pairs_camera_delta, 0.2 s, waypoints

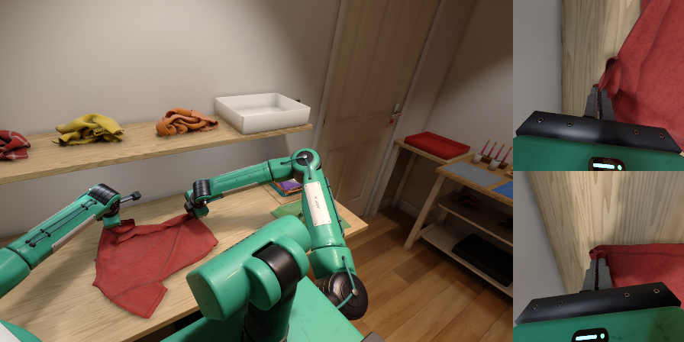R -272 174 1078, -40 49 78, 50 83 -26, 3. L -530 189 960, -29 51 81, 39 84 -39, 4. Base. Camera 757, 7 -86 -51

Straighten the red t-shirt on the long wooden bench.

R: position x=+4 y=+4 z=-4 rotation rx=+1.8 ry=-0.4 rz=+0.9 grip=+3 | L: position x=+14 y=+17 z=-17 rotation rx=+0.6 ry=-0.7 rz=+0.1 grip=+2 | base forward=+0 left=+0 turn_left=+0.0
